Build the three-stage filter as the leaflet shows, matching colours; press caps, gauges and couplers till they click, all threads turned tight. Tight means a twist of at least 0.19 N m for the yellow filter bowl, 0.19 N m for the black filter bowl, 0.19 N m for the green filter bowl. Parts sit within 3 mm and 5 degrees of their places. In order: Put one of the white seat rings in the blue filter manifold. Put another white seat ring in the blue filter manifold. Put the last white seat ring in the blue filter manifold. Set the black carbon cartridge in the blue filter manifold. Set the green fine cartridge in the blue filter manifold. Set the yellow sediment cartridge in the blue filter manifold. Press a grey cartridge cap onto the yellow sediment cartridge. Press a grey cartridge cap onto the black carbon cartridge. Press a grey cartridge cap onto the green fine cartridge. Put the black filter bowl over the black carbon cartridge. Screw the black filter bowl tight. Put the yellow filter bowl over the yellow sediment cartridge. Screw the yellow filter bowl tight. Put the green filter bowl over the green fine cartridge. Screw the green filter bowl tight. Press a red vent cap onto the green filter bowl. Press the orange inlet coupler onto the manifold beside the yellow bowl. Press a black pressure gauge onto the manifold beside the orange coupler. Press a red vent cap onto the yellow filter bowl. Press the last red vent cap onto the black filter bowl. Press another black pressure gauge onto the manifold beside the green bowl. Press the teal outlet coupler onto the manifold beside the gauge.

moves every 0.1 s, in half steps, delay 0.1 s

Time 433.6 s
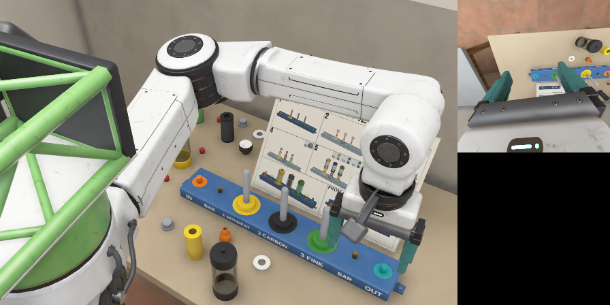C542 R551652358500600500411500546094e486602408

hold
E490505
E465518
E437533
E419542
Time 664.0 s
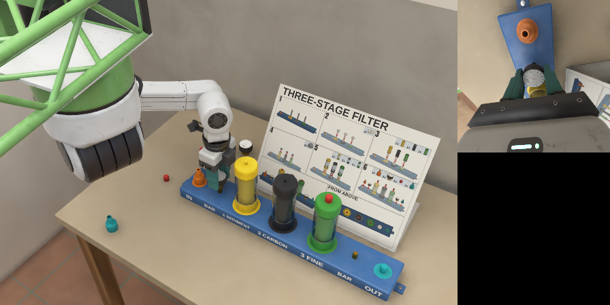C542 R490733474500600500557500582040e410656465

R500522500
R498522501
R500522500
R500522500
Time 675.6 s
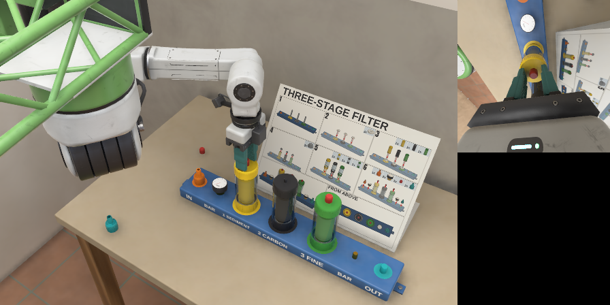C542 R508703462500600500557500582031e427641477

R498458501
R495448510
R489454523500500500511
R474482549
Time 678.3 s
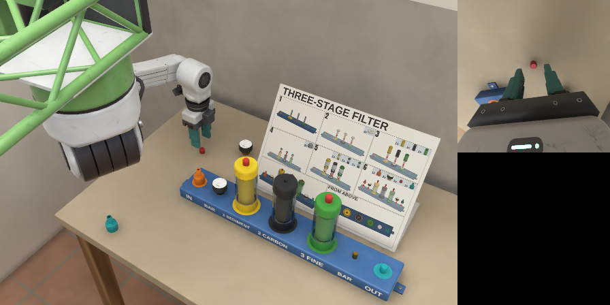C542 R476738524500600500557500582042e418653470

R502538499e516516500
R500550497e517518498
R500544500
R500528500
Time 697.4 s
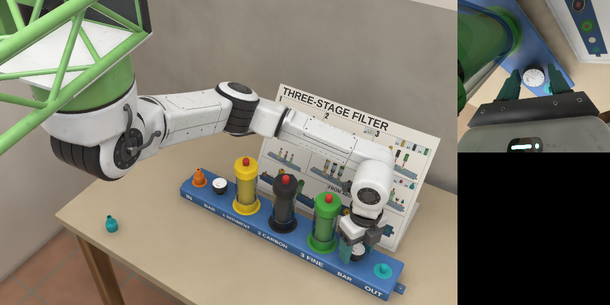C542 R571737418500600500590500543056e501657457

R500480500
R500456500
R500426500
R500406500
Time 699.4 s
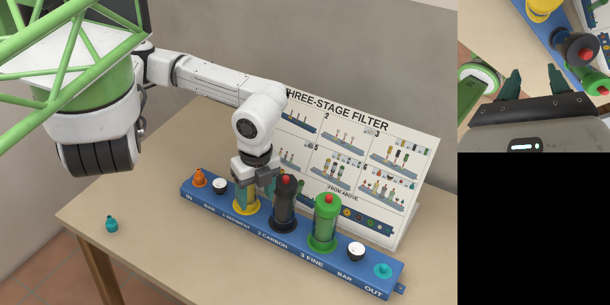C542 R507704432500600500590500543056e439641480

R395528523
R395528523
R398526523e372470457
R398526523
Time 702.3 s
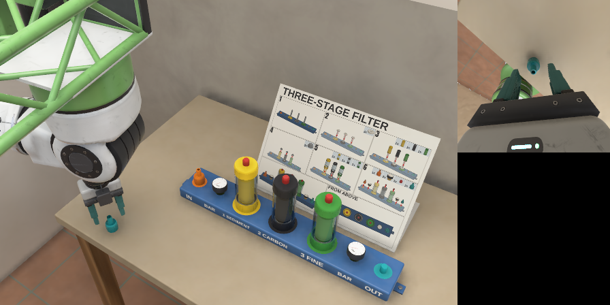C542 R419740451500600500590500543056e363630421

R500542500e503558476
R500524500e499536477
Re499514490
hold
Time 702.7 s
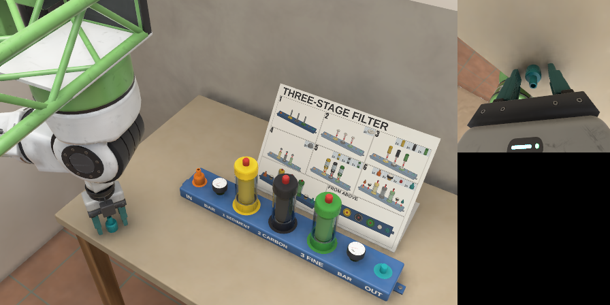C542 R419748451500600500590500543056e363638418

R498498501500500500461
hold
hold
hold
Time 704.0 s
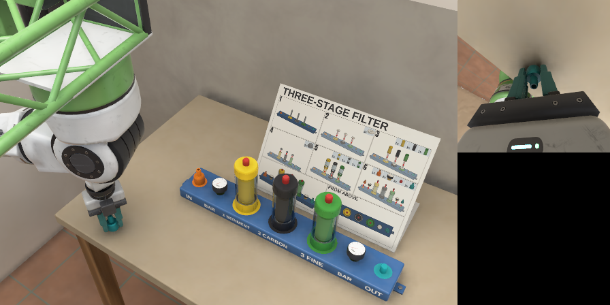C542 R421744451500600500590500543029e363636418

R572452467
R589458459
R595468457e524544537
R598474457e534560542
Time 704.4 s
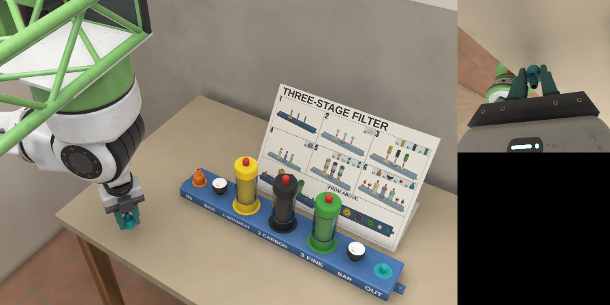C542 R438735443500600500590500543029e366640424

R599478456e545570548
R598482454e557576553
R599484456e569584554
R601484457e584588554
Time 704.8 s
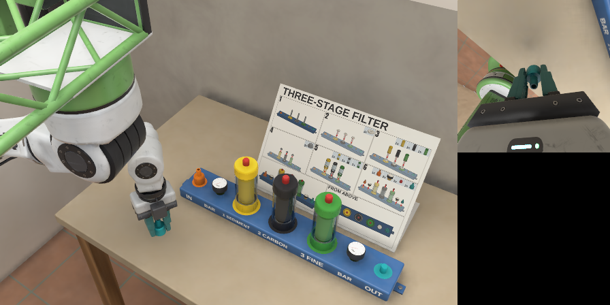C542 R459731433500600500590500543029e378656435

R602484459e597590550
R602484461e608590544
R603484463e621572553
R603484463e637540574
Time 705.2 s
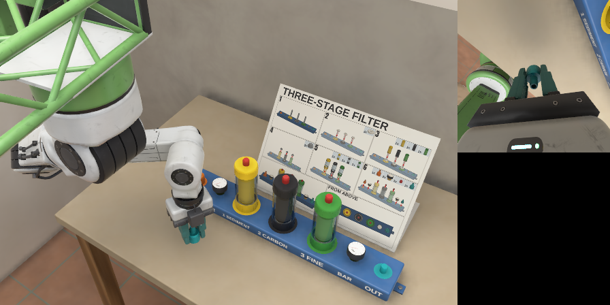C542 R481728425500600500590500543029e401674445

R603484466e649512585
R604484470e653496581
R605484472e657480570
R607484473e653476550
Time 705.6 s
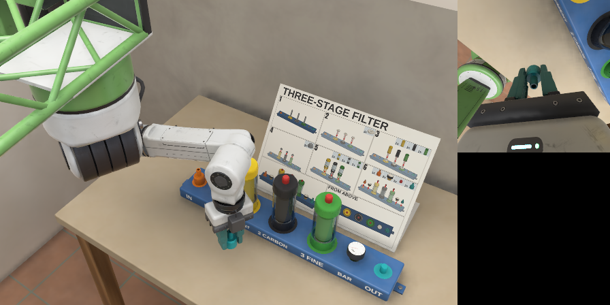C542 R503725418499600500590501543029e433674462

R608484475e645472535
R608484477e632482515
R609484482e618492495
R609484485
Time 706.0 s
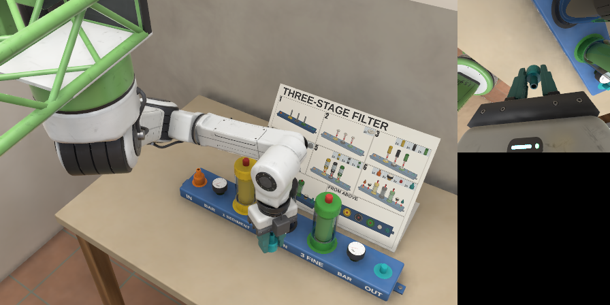C542 R526721414499600500590501543029e462671466

R609484487
R607484489
R607484492
R608488493
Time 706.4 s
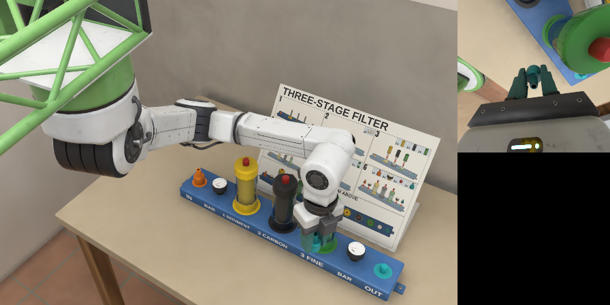C542 R549718411499600499590501543029e484668461

R610492495
R611498493
R608506493e582470460
R600526495
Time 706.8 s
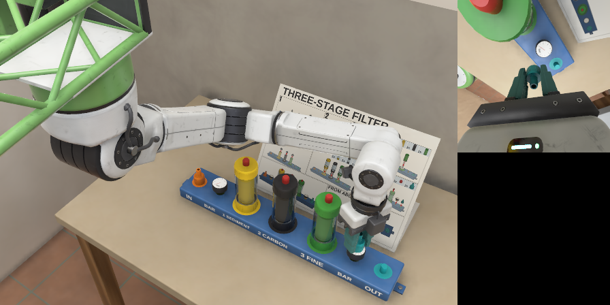C542 R572717409499600499590501543029e502663453

R585542497
R555548499
R525544502
R507528505
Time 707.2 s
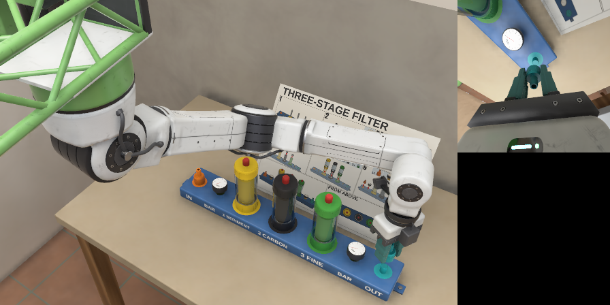C542 R585726408499600499590501543029e511663445

hold
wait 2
R498500501
hold
hold
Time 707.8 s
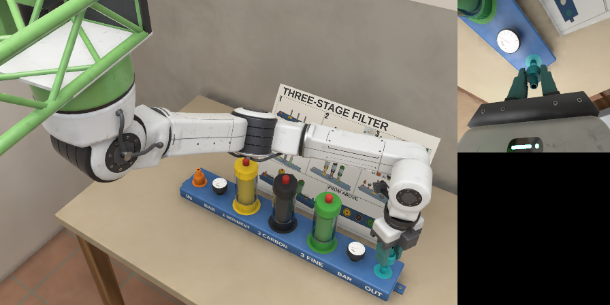C542 R585728408500600500590500543029e511663444

hold
R500518500
R498534501
R497536500
R500528500
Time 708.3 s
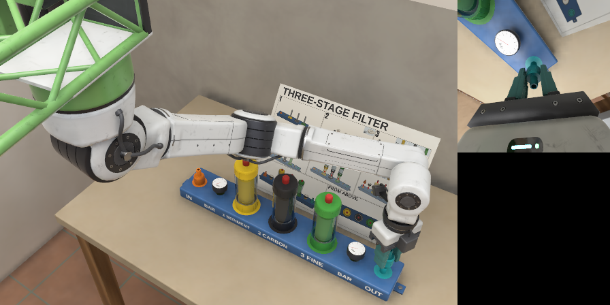C542 R585732409500600499590500543029e510665443

R500524500
R500522500
R500522500
R500524500
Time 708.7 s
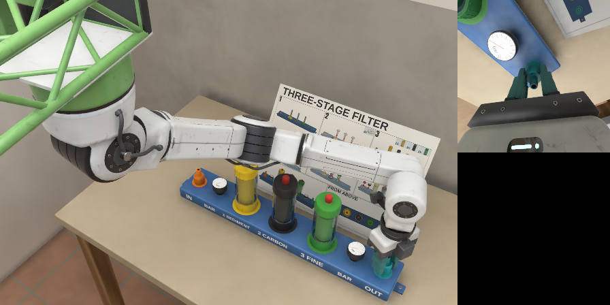C542 R585738409500600499590500543029e510667442

R500524500
R498530501
R498532501
hold
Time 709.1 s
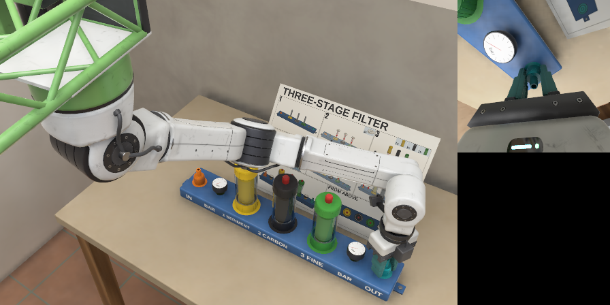C542 R585739408500600499590500543029e510668441

hold
hold
R498522501
R498514501
R498504501e503496503
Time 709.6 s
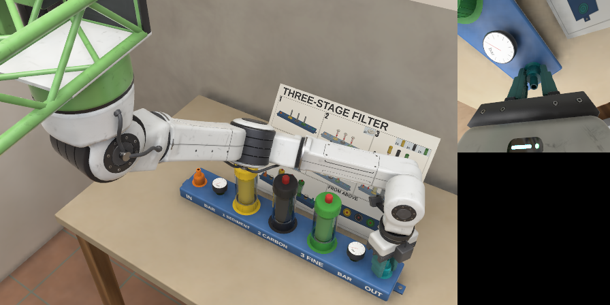C542 R585739408500600499590500543029e510668441

R500498500
R500496500
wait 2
R500496500501500502516
hold
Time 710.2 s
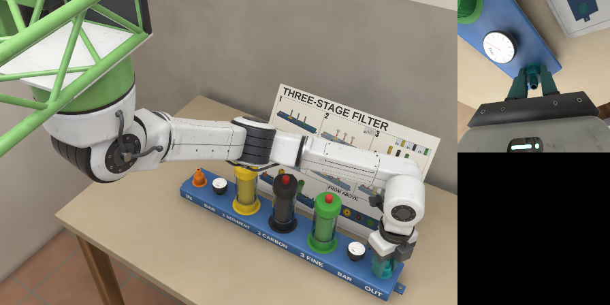C542 R585739408500600499590500543029e510667442

hold
hold
hold
hold
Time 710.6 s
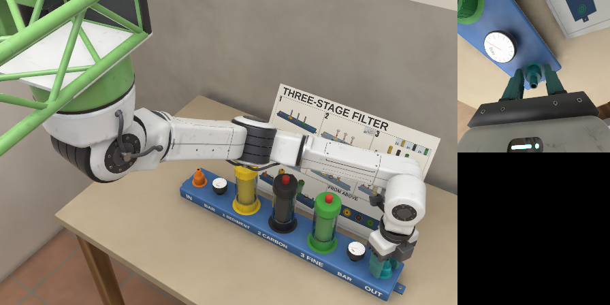C542 R585738408500600500590500543045e510667442

hold
hold
R500482500
R500460500500500500540
R497432500500500500540
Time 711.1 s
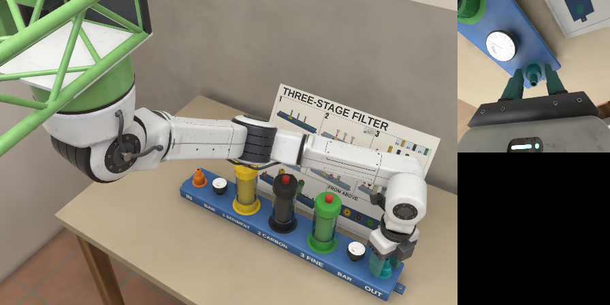C542 R585735408500600500590500543045e510666443

R494414500500500500540
R489402499500500500540e501462528
R482400497500500500540e499460530
R473402497500500500533e497462530
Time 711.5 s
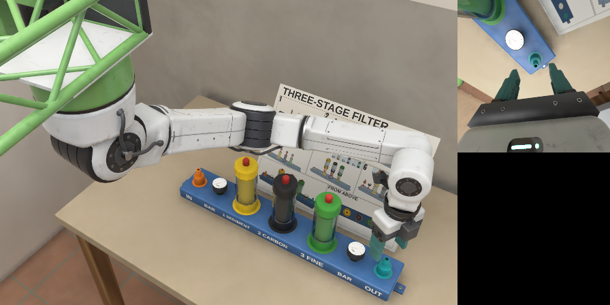C542 R583715408500600500590500543070e510658449

R466404495
R459406493
R454408493e493440538
R448412492e493412546
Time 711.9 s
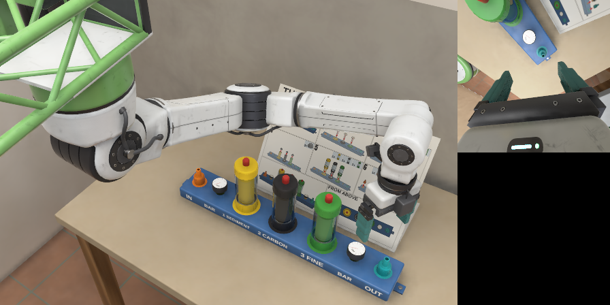C542 R574695407501600500590499543094e508650455

R444414493e489406545
R440420492e483408541
R440428492e482422531
R452446494e483444523
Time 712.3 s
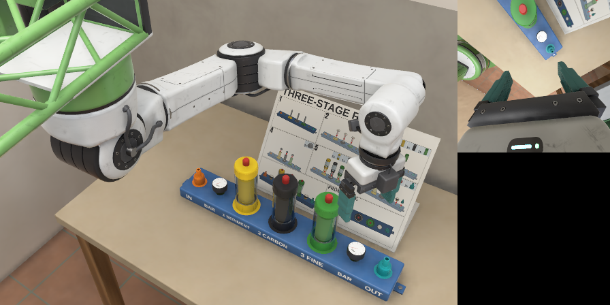C542 R562678405501600500590499543094e505631464

R469462495e489462512
R483482496e494476508
Re500490500
hold
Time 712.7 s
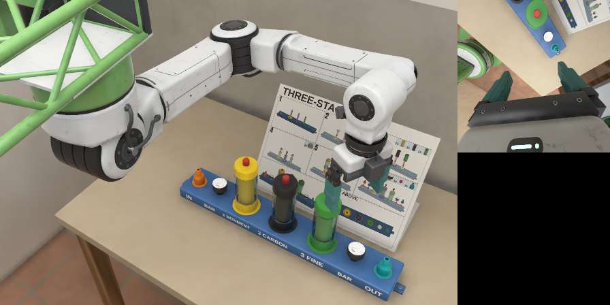C542 R557673405500600500590500543094e503625466

hold
hold
hold
hold
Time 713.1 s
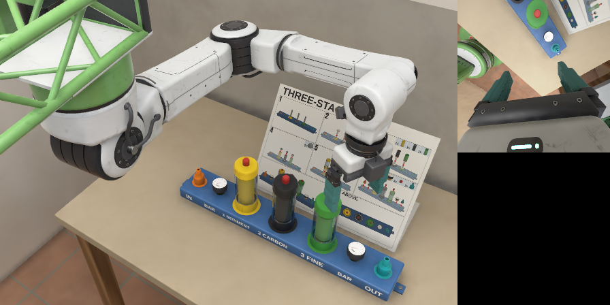C542 R558673405500600500590500543094e503625466

hold
hold
hold
hold
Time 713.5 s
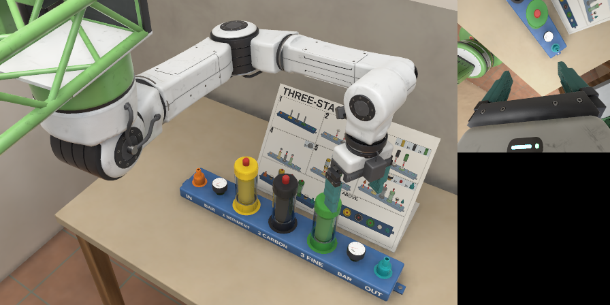C542 R558673405500600500590500543094e503625466

hold
hold
hold
hold
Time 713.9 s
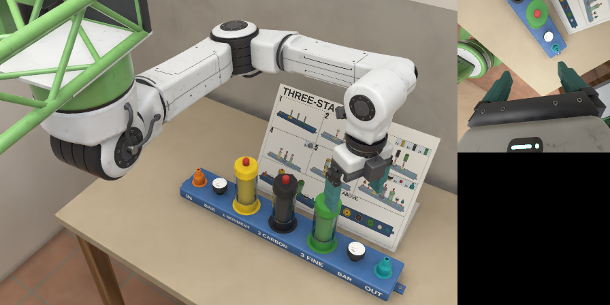C542 R558673405500600500590500543094e503625466

done
